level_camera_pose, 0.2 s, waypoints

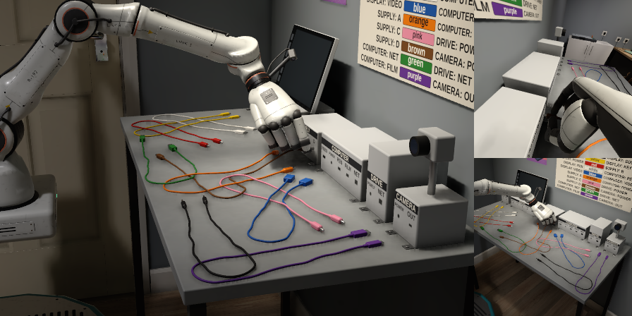R 163 495 1571, 43 90 6, 16 -1 -99, 0, tips 23 52 154, 26 79 157, 9 64 89, -14 62 79, -31 60 72. Base. Camera 1327, 0 31 95, 100 1 0
R541624643543590506516499401000t500500500i500500500m500500500r500500500l500500500 B500500500

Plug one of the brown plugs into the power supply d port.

Rt504521489i505479487r500500499l501500500
